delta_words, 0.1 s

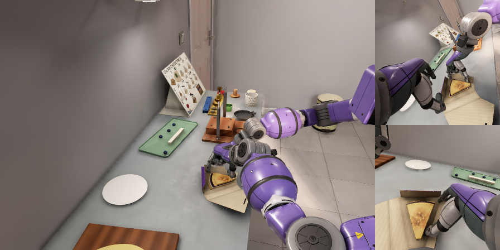R 105 689 865, -18 91 -36, -91 -1 42, 55, tips 18 -1 124, 16 93 126, 6 43 73, -10 41 65. L 106 574 746, -13 96 25, 43 28 -86, 27, tips 16 -18 106, 16 -76 107, 6 -43 74, -10 -40 66. Base. Camera 703, -2 48 88, 100 3 0

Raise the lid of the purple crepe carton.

R right 1 down 9 near 1 tipright 1 open 1t498500500i500502499m500500500r500500500 L right 6 down 12 near 16 tipnear 1 open 1t500500500i500500500m500500500r500500500 B500500500
